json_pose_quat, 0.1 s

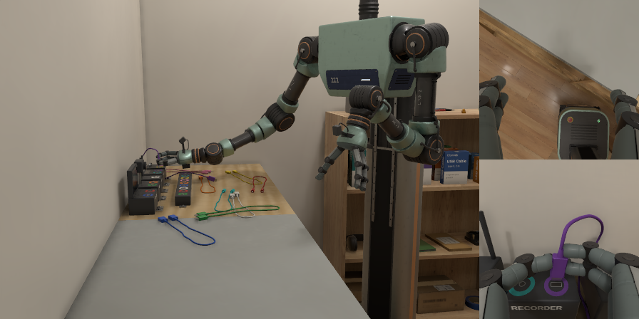R 553 -635 897, 85 -52 -9, -51 -85 11, 8, tips 0 -14 128, 12 11 130, -12 12 131. L 415 234 950, 41 0 -91, 0 -100 0, 126, tips 0 75 145, 12 -74 147, -12 -74 147. Base. Camera 1347 1128 1228, -55 -81 -17, -83 56 -1
{"right": {"position": [0.553, -0.635, 0.897], "rotation": [0.221, 0.722, -0.162, 0.636], "gripper": 0.008, "thumb": [0.000, -0.014, 0.128], "index": [0.012, 0.011, 0.130], "middle": [-0.012, 0.012, 0.131]}, "left": {"position": [0.415, 0.234, 0.950], "rotation": [0.002, -0.978, 0.000, -0.209], "gripper": 0.126, "thumb": [0.000, 0.075, 0.145], "index": [0.012, -0.074, 0.147], "middle": [-0.012, -0.074, 0.147]}, "base": [0.000, 0.000, 0.000]}

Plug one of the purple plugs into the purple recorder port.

{"right": {"position": [0.555, -0.635, 0.890], "rotation": [0.241, 0.729, -0.158, 0.620], "gripper": 0.000, "thumb": [0.000, 0.005, 0.116], "index": [0.012, -0.006, 0.120], "middle": [-0.012, -0.006, 0.120]}}
